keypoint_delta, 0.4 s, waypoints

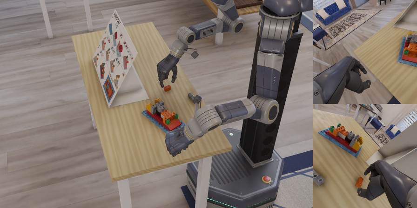R 31 1068 1380, 0 100 0, -82 0 -57, 28, tips 15 17 124, 15 77 126, 7 44 74, -10 40 66, -22 39 60. L 59 999 906, 13 96 26, 99 -14 -1, 11, tips 15 -28 124, 15 -65 125, 7 -43 74, -10 -40 66, -22 -39 60. Base. Camera 1111, -1 66 75, 100 2 0

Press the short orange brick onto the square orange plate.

R500520500496500497503500502t500501500i500500500m500500500r500500500l500500500 L500500500495501500504499500t500500500i500500500m500500500r500500500l500500500 B500500500
